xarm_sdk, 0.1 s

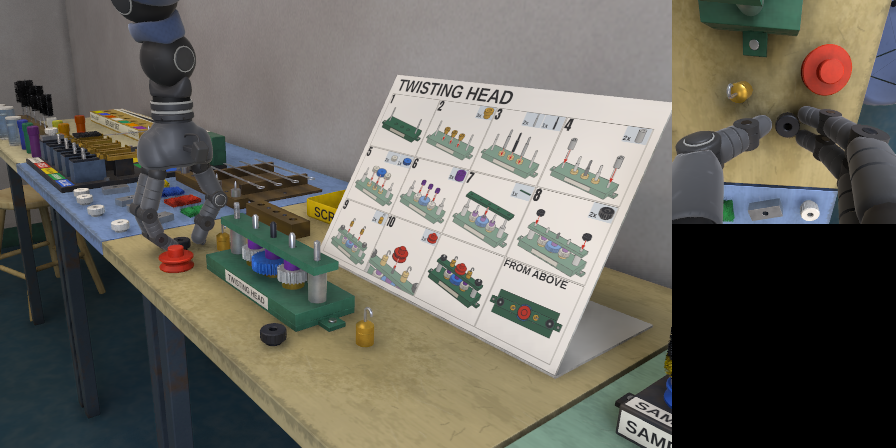R 540 235 23, 0 -1 -100, -99 -14 0, 29, tips 0 -26 176, 15 25 178, -15 26 178. Base. Camera 316 -657 334, 46 83 -31, 88 -48 0
arm.set_servo_cartesian([540.5, 234.8, 23.1, -179.9, -0.6, -81.7])
arm.set_gripper_position(160)
arm.move_thumb(0.0, -25.9, 176.3)
arm.move_index(15.2, 25.2, 177.8)
arm.move_middle(-15.2, 25.5, 178.0)
base.move(0.0, 0.0, 0.0)

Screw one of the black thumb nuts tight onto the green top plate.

arm.set_servo_cartesian([540.4, 234.3, 23.2, -179.9, -0.6, -81.7])
arm.set_gripper_position(150)
arm.move_thumb(0.0, -22.9, 176.3)
arm.move_index(15.2, 22.2, 177.8)
arm.move_middle(-15.2, 21.5, 178.0)
base.move(0.0, -0.1, 0.0)
